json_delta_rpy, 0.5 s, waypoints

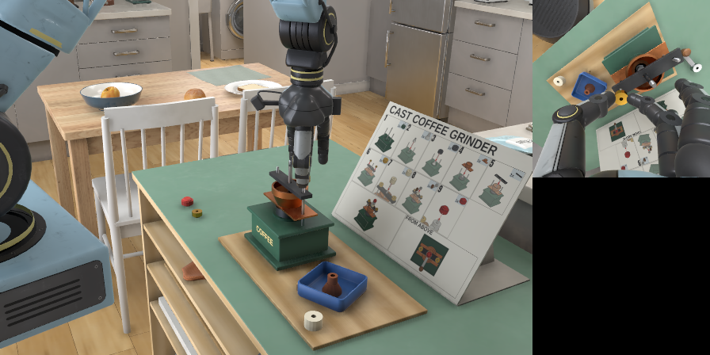R 676 101 990, 0 0 -100, 74 67 0, 18, tips 0 -22 175, 30 94 176, 0 19 177, -30 95 177. Camera -69 -703 1445, 58 71 -39, 78 -63 0

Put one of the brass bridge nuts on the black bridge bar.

{"arm": {"position": {"x": -0.4, "y": -0.5, "z": -11.5}, "grip": 0.02, "thumb": {"thumb_x": 0.0, "thumb_y": 10.0, "thumb_z": -3.5}, "index": {"index_x": 0.0, "index_y": 0.1, "index_z": -0.1}, "middle": {"middle_x": 0.0, "middle_y": -14.5, "middle_z": -5.4}, "ring": {"ring_x": 0.0, "ring_y": -0.1, "ring_z": 0.1}}}
